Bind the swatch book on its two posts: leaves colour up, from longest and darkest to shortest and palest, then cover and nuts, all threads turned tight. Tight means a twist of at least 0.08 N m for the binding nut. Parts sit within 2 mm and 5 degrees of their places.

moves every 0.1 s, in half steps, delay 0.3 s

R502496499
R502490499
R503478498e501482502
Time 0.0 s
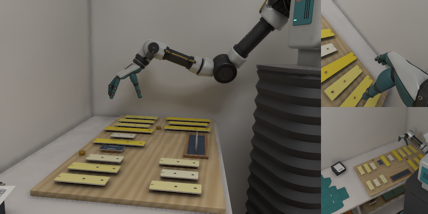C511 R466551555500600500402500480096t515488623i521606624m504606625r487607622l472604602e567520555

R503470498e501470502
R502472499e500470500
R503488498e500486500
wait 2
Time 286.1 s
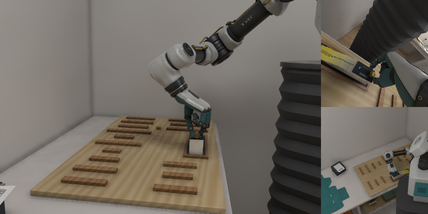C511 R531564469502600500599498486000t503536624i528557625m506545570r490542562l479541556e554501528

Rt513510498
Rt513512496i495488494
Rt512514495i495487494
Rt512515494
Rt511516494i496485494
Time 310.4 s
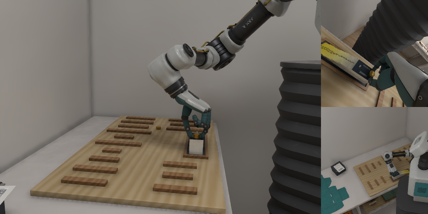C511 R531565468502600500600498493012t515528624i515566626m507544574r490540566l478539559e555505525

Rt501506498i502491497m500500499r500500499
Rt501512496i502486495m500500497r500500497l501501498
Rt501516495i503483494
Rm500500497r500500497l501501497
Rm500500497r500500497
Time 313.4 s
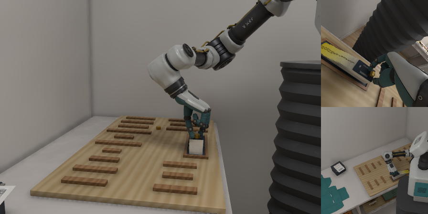C511 R530565469502600500600498493001t502535624i529557625m507544568r490541560l479541555e555505525

Rt513510498i495488495m500500501
Rt512511496i495487494
Rt512513495i495486493
Ri496484493
Rt511515494i496484493
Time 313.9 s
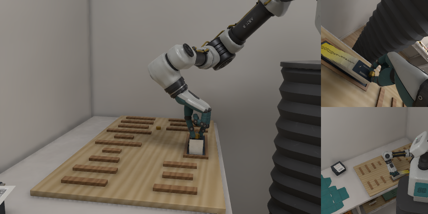C511 R531564468502600500600498493001t507535625i524559626m507545569r490541562l478541556e555504525

Rt510516494
Ri499483494
Rt502500500i498500500
Rt501497500i499502500
Rt500495499i499503499
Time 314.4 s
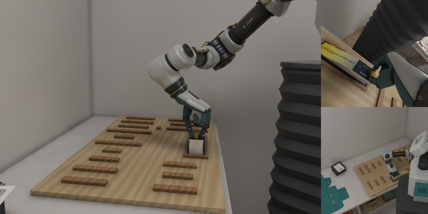C511 R531565469502600500600498493005t514532625i517561626m507545569r490541562l478541556e555505525

Rt498496499i501502499
Rt493499500i507500500
Rt488503500i512497500
Rt487507500i512494500
Rt492508500i507493500
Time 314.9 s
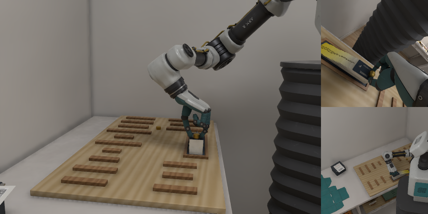C511 R530565469502600500600498493011t515528624i515565625m507545569r490541562l478541556e555505525

Rt502510499i500490498
Rt510514498i494485496
Rt513515497i492483494
Rt513508499i493488496
Ri494488495
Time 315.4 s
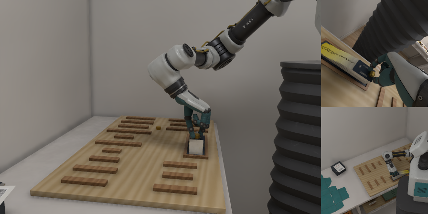C511 R531565469502600500600498493000t503538624i528557625m507545569r490541562l478541556e555505525

Rt513510497
Rt512512496i495486494
Rt512513495i495485493
Rt512515494
Ri497483493
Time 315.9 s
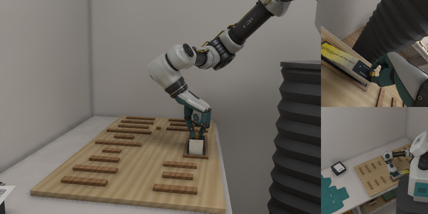C511 R531564469502600500600498493001t507535625i524558626m507545569r490541562l478541556e555504525

hold
Rt508518494
Rt501498500i500501500
Rt500495500i500504500
Rt498495499
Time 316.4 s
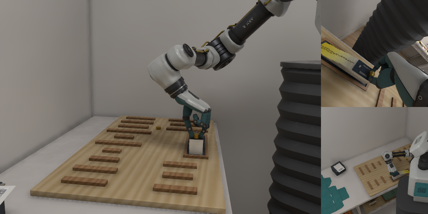C511 R531565468502600499600498493005t516533625i515561626m507545569r490541562l478541556e555505525

R502498499t494497499i504501499
Rt489501500i509498500
Rt487505500i513495500
Rt490508500i510493500
Rt498510500i503491499
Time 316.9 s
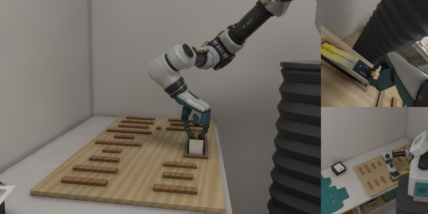C511 R530565469502600500600498493012t513528624i518565626m507545569r490541562l478541556e555505525

Rt507513499i495487497
Rt512515497i492484494
Rt514509498i494487495
Ri495488495
Ri495487495
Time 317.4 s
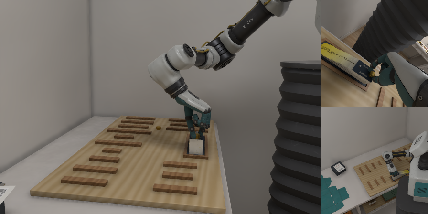C511 R531565469502600500600498493000t503538624i528557626m507545569r490541562l478541556e555505525

Rt513511496i494487494
Rt512512495
Rt513514494i495485493
Rt512516494i496484493
hold
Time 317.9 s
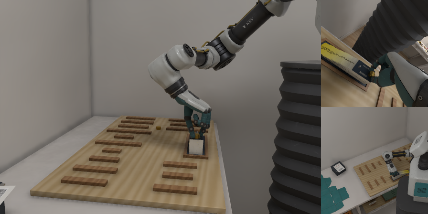C511 R531565468502600500600498493001t507535625i524558626m507545569r490541562l478541556e555505525

Ri499483494
Rt503499500i498501500
Rt503496500i499504500
Rt502495500i499504500
Rt498497500i502502500
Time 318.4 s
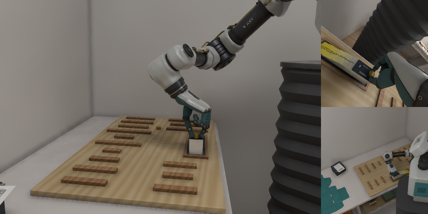C511 R531565468502600499600498493005t513533624i516560626m507545569r490541562l478541556e555505525

Rt492500500i508500500
Rt487504500i512496500
Rt488507500i512494500
Rt494508499i506492499
Rt504511499i498489498
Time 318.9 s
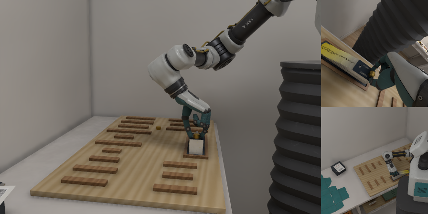C511 R531565469502600500600498493011t510529624i520564626m507545569r490541562l478541556e555505525

Rt511514498i493485495
Rt512514497i492484494
Rt513508498i494488495
Rt513509498
Rt514510497i495488494
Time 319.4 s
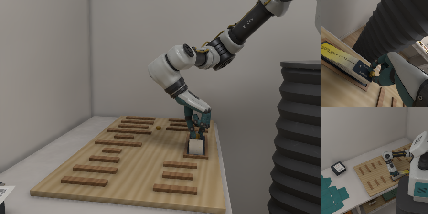C511 R531565469502600500600498493000t504538624i527556626m507545569r490541562l478541556e555505525

Rt514511496i495487494
Rt514512495i494486493
Rt514513495i495485494
Rt514515495
R500496496500500500500
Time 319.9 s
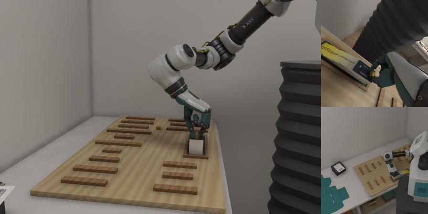C511 R531565469502600500600498493000t506536624i524558626m507545569r490541562l478541556e555505525

hold
Rt509510497i499489496
Rt506500499i498499499
Rt505494500i497505500
hold
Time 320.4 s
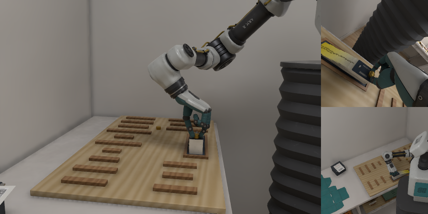C511 R531565468502600499600498493004t510534624i518560626m507545569r490541562l478541556e555505525

Ri499503500
R501498497t500498500
Ri501501500
Rt500501500i500499500
Rt500500501i500501500m500499503r500500502l500500501
Rm499499504r500498504l500500502
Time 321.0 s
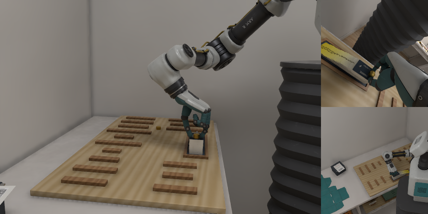C511 R531565469502600500600498493012t515528624i515565626m507545569r490541562l478541556e555505525

Rm499499504
Rt500506500i501493500r500499503l501498503
Ri500493500
Rt500506500i500493500
Rt500501500i500496499
R500498500t501509497i502489496m500500499r500501499l500500499
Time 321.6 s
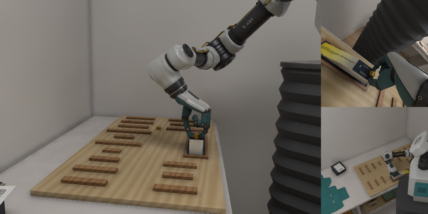C511 R531565469502600500600498493011t515528625i515565626m506543574r490540566l478540558e555505525

Rt501516494i503482493m500500497r500500497l500500497
R499498498t502521492i504478491l501500497
Rm500500497r500500497
Rm500500497r500500497l501501497
Rm500500497r500500497
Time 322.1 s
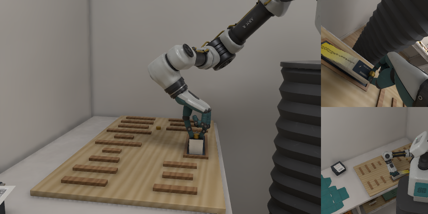C511 R531565469502600500600498493005t515532624i515561626m506544573r490540565l479539559e555505525

Ri503479492m500500497r500500497l500500498
Rm500500497r500500497l500500498
hold
Rm500500497r500501497l500501498
R501496497500504500500
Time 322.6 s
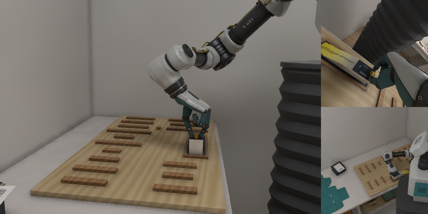C511 R531565469502600500600498493005t515533624i515561626m506544567r490540560l479539554e555505525

R501496497500508500500m500500497l500501498
R499498498500514500500
R499498498500518500500m500501498r499501499l500501499
R501496497500518500500
R501496497500518500500
R501498497500516500500t505520493r500502499
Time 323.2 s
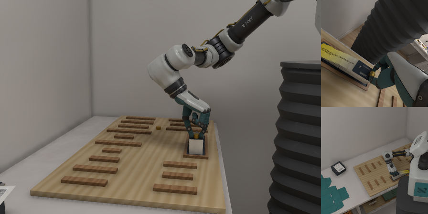C511 R531565469502600499599498489005t514533624i515561626m506544564r491541557l479541552e554502527

R499498498500510500500
R500496500500506500500t504517495i503482494
R500496500501504502500t504519494i503480493
R500498500501504502500t505520493i504479492
R502498499500504500500
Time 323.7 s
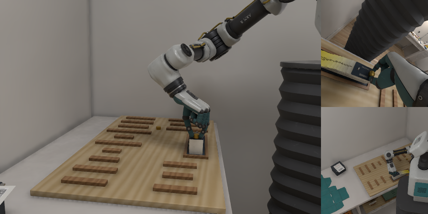C511 R530565468502600499596498473005t514533624i515561626m506545562r490542556l478542551e552496531

R502498499500506500500
R501498502500508500500
R501498502500508500500
R501496502502508499500
R501496502502508499500
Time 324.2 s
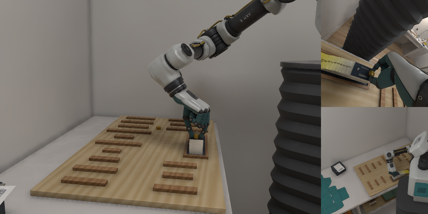C511 R530565468502600499595498468005t514533624i517561626m506545562r490543556l478542551e552494532

R501498502500506500500
hold
R501498502501502502500t507519493
hold
hold
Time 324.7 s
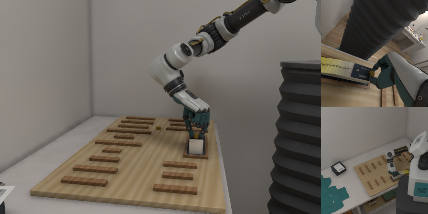C511 R530565468502600499592497461004t513533624i517561626m506545562r490543556l478542551e550490534

R502498499500500500500
hold
hold
hold
Rt507516495i501481493
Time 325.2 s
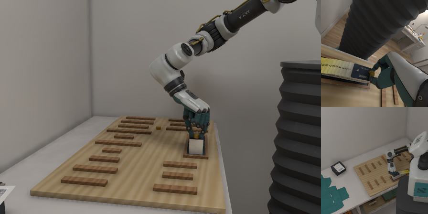C511 R530565468502600499592498460004t514533624i517561626m506545562r490543556l478542551e550489534

Rt503507498i500492498
Rt500499500i501501500
Rt500497500i501503500
Rt500496500i501504500
Rt500496500i500503500
Rt500498500
Rt501499500i499501499m500499505r500498504l500500503
Ri498500499m500499506r500499504l500499503
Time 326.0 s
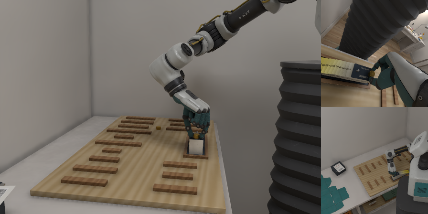C511 R530565468502600499592498460009t513530624i517564626m506545562r490543556l478542551e550489534

Rm500501507r500498507l501498506
Rm500500504l500499503
Rr500500504l500500503
Rm500500502r500500502l500500502
Rt501500500m500500502r500500502
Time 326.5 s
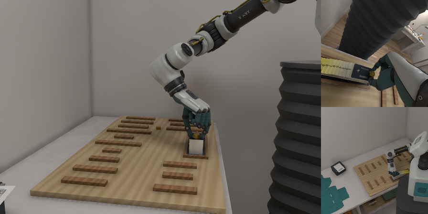C511 R530565468502600499592498460012t514528624i516566625m506544567r490542559l478541554e550489534

Rm500500502
Rt501495500i500504500m500500502r500500502l501500501
Rt500494500i499505500m500500502
hold
Rl500499501
R499496498
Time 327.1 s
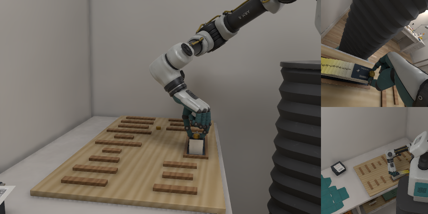C511 R530565468502600499592498460013t515527624i516567625m506544572r490541565l478540558e550489534

R496480500
R490462506502500499500
R464466525501504497500
R432484547499510498500
R421498563500514500500
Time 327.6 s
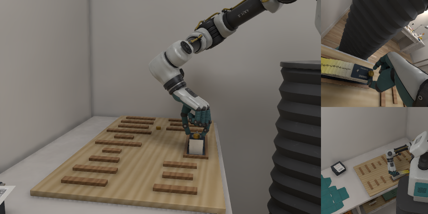C511 R530563469502600499592498460020t515523624i515571625m506544574r490541566l479539560e549486535

R421502572501516502500
R432502575501518502500
R438500581500520500500
R444498589500524500500
R452496591500526500500
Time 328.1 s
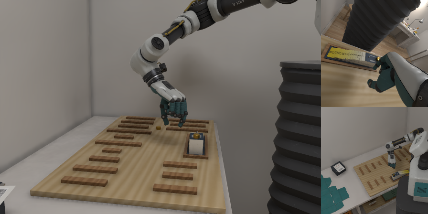C511 R511560484502600499587498450020t515522624i515571625m506544574r490541566l479539560e540469534

R462496597503530501500
R472498598502532499500
R483504601502536499500
R497514598502538499500
R509520589503536501500
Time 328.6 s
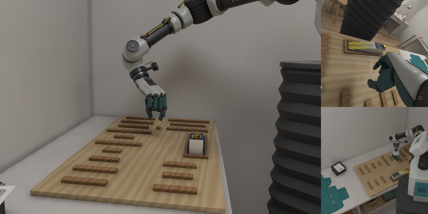C511 R497560510502600498571498430020t515522624i515571625m506544574r490541566l479539560e538463534

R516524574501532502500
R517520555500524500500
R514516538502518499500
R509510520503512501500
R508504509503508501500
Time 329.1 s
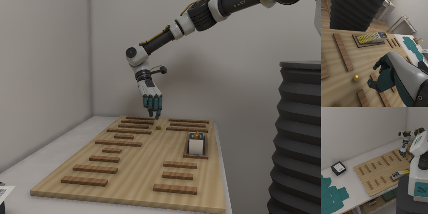C511 R497566534501600498545497411020t515522624i515571625m506544574r490541566l479539560e541469536

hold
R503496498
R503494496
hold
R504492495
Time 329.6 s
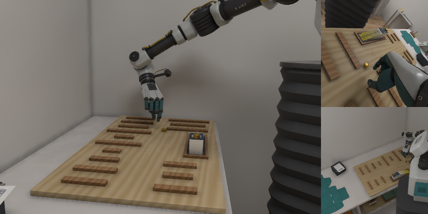C511 R499569539501600498537498407020t515522624i515571625m506544574r490541566l479539560e544474536

R505484497
R504476495
R504478495
hold
hold
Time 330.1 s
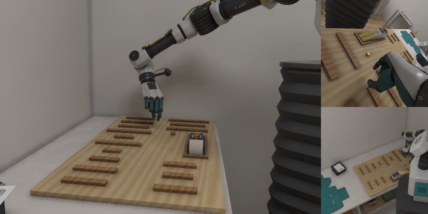C511 R499569540501600498537498407020t515522624i515571625m506544574r490541566l479539560e543473536

hold
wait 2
R505492493
R507490492
hold
hold
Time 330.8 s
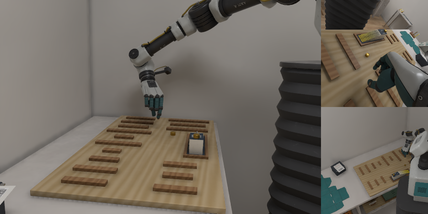C511 R498567539501600498537498407020t515522624i515571625m506544574r490541566l479539560e542470537

hold
B498502502
B492510507
B483521514
B476529519
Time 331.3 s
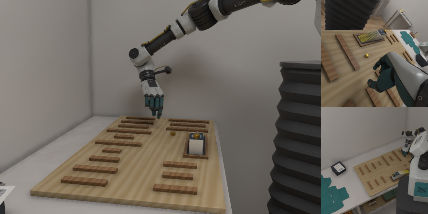C511 R499566539501600498537498407020t515522624i515571625m506544574r490541566l479539560e542468537

B474532521
R517486497 B477528519
B484519513
hold
R486506499
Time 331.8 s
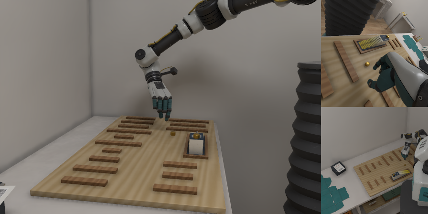C511 R508566530502600499542498409020t515522624i515571625m506544574r490541566l479539560e551467530

hold
hold
hold
hold
hold
